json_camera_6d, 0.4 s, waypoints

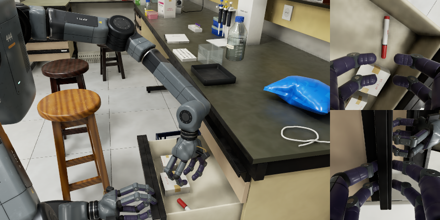R -46 314 924, 98 -9 17, 0 -88 -48, 15, tips 22 -15 174, 22 19 175, -22 19 174, -22 -12 174. L 75 261 1001, -5 94 35, -75 19 -63, 29, tips 22 24 156, 22 -24 156, -22 -24 156, -22 24 155. Camera 830, 1 -88 -48
{"right": {"position": [-0.046, 0.314, 0.924], "rotation": [-0.199, -0.467, 0.861, 0.000, -0.879, -0.477], "gripper": 0.015, "thumb": [0.022, -0.015, 0.174], "index": [0.022, 0.019, 0.175], "middle": [-0.022, 0.019, 0.174], "ring": [-0.022, -0.012, 0.174]}, "left": {"position": [0.075, 0.261, 1.001], "rotation": [0.656, 0.292, -0.696, -0.753, 0.194, -0.629], "gripper": 0.029, "thumb": [0.022, 0.024, 0.156], "index": [0.022, -0.024, 0.156], "middle": [-0.022, -0.024, 0.156], "ring": [-0.022, 0.024, 0.155]}}

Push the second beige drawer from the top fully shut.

{"right": {"position": [-0.021, 0.312, 0.929], "rotation": [-0.195, -0.469, 0.861, 0.010, -0.879, -0.477], "gripper": 0.001, "thumb": [0.022, 0.011, 0.160], "index": [0.022, -0.020, 0.153], "middle": [-0.022, -0.018, 0.154], "ring": [-0.022, 0.022, 0.155]}, "left": {"position": [0.056, 0.167, 1.009], "rotation": [0.664, 0.302, -0.685, -0.745, 0.189, -0.640], "gripper": 0.029, "thumb": [0.022, 0.024, 0.155], "index": [0.022, -0.024, 0.155], "middle": [-0.022, -0.024, 0.156], "ring": [-0.022, 0.024, 0.155]}}
